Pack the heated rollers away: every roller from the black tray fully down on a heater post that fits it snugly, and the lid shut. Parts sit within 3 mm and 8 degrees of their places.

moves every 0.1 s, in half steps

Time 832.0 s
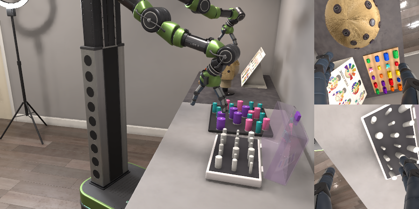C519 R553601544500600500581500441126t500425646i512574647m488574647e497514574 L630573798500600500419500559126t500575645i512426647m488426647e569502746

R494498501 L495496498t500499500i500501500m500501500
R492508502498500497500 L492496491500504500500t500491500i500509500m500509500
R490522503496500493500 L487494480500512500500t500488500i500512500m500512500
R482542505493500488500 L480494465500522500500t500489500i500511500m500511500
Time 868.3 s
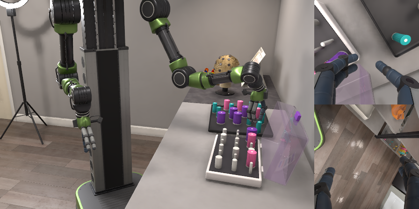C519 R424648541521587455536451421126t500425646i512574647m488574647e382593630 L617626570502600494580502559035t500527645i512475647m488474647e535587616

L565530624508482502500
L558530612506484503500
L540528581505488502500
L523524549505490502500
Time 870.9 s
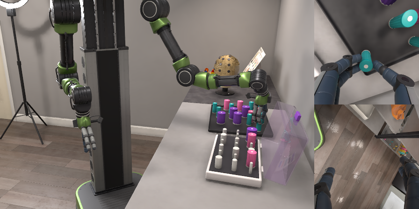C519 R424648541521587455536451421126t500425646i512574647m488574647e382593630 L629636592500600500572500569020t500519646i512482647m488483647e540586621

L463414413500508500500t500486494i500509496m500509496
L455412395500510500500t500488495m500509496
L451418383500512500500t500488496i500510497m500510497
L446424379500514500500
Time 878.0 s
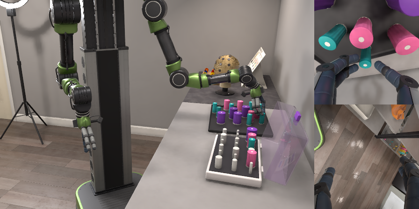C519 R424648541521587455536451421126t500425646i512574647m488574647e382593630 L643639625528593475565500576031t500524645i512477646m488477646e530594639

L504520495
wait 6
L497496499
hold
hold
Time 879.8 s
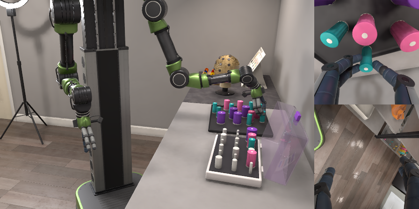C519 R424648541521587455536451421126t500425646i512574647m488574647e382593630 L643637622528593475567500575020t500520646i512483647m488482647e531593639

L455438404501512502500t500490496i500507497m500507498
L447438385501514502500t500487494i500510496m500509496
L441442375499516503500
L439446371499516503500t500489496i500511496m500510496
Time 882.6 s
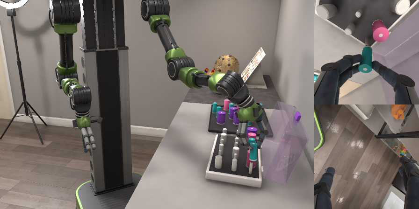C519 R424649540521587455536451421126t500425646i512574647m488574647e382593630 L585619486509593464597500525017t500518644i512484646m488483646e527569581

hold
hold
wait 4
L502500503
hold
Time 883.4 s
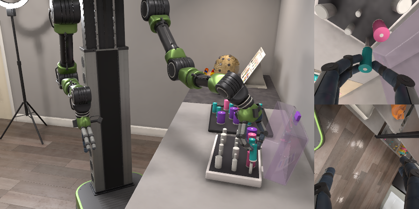C519 R424648541521587455536451421126t500425646i512574647m488574647e382593630 L585619486509593463597500524017t500518644i512484646m488483646e526569581

hold
hold
hold
L496502505
L492506507
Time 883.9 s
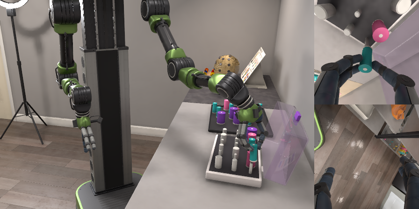C519 R424648541521587455536451421126t500425646i512574647m488574647e382593630 L585619486509593463597500524017t500518644i512484646m488483646e527569581

L492512507
L494516506
L498522501501500502500
L502530499505500504500
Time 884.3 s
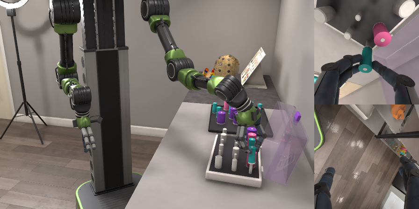C519 R424648541521587455536451421126t500425646i512574647m488574647e382593630 L584622487509593464597501524017t500518644i512484646m488483646e526570582

L505542497507500508500
L506552499508500509500
L504550500
L501542502503500505500
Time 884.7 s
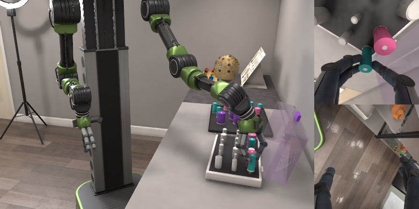C519 R424649540521587455536451421126t500425646i512574647m488574647e382593630 L585630486505594467597504524017t500518644i512484646m488483646e529565578

L499526503
hold
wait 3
Lt500495499i500506498m500505498
L499496503t500501500i500501500m500501500
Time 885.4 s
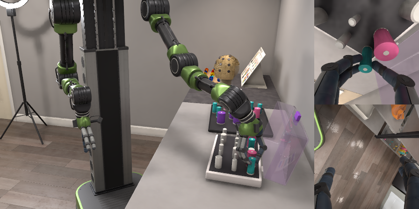C519 R424648541521587455536451421126t500425646i512574647m488574647e382593630 L585633486504594467597505524018t500518645i512484646m488483646e529563577

L499494503t500501500i500498500m500498500
L499488503t500502500i500497500m500497500
L499472503t500503500i500496500m500496500
L499454507t500509500i500490500m500491500
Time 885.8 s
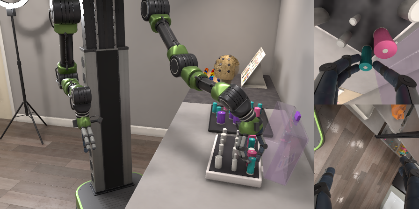C519 R424649540521587455536451421126t500425646i512574647m488574647e382593630 L585631487504595467597505524025t500521645i512480647m488479646e529564578

L503446535502496499500t500513500i500486500m500487500
L508448571503492498500
L510460609503488498500t500507501
L511472634503486498500
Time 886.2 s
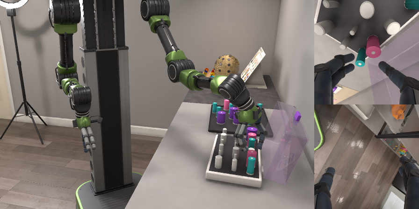C519 R424649540521587455536451421126t500425646i512574647m488574647e382593630 L587623497506595469596503528049t500534645i512467647m488468647e527572585

L507486647504484500500
L504496654504482500500
L502504655504480503500
L500508656504478503500
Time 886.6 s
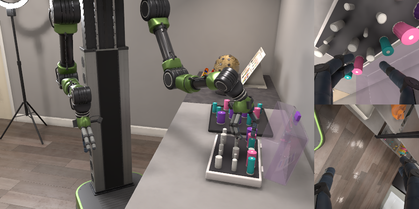C519 R424648541521587455536451421126t500425646i512574647m488574647e382593630 L588622521509595471593503538050t500535646i512467647m488467646e523585601

L499510654504478503500
L499512654505478502500
L497512655505476502500
L497512655505476502500
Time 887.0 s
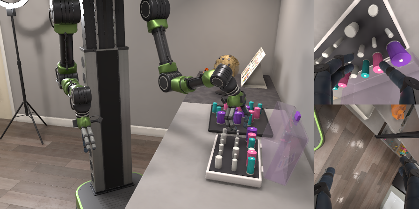C519 R424648541521587455536451421126t500425646i512574647m488574647e382593630 L588624545511596474587503549050t500535646i512467647m488467646e518593616

L497510655505476502500
L496510653505476502500
L496510653505476502500
L496510653505476502500
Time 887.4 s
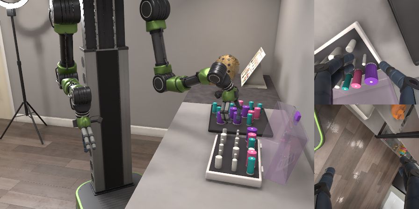C519 R424648541521587455536451421126t500425646i512574647m488574647e382593630 L587626570514597478580503560050t500535646i512467647m488467646e510598630

L496510653505478502500
L496510653505478502500
L495510652505478502500
L494510653505478502500
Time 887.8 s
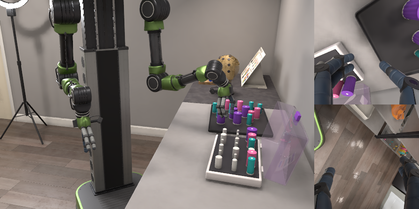C519 R424648541521587455536451421126t500425646i512574647m488574647e382593630 L587628594515597482572502569050t500535646i512467647m488467646e502599641

L494510653504478500500
L495512652504480500500
L495514647504480500500
L496516635504482500500
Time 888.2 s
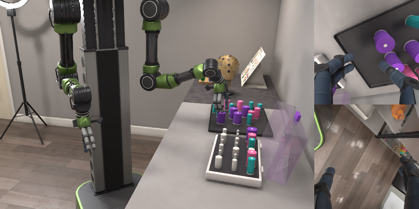C519 R424648541521587455536451421126t500425646i512574647m488574647e382593630 L587630618516598485564501577050t500535646i512467647m488467646e492599647

L497518600504486500500
L500518562503490501500
L501514527503494501500
L501508511
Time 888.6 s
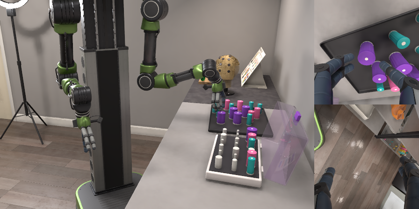C519 R424648541521587455536450421126t500425646i512574647m488574647e382593630 L587632628517598487559500580050t500535646i512467647m488467646e488599647

hold
hold
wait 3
L499498498
hold
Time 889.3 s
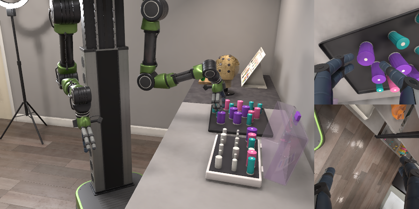C519 R424648541521587455536451421126t500425646i512574647m488574647e382593630 L587633628517598488559500581050t500535646i512467647m488467646e488599647

hold
hold
hold
L502516499
L505532497
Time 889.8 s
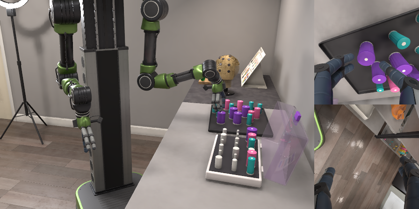C519 R424648541521587455536451421126t500425646i512574647m488574647e382593630 L587633628517598488559500581050t500535646i512467647m488467646e488599647

L507546496
L507546496
L505534497
hold
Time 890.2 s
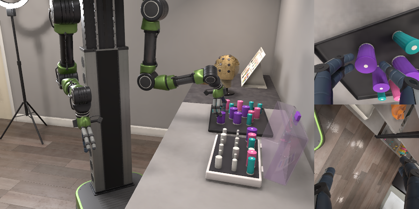C519 R424648541521587455536451421126t500425646i512574647m488574647e382593630 L588640627517598488559500581050t500535646i512467647m488467646e488599647

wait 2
L498500501
hold
Lt500495500i500505500m500505500
L500502500
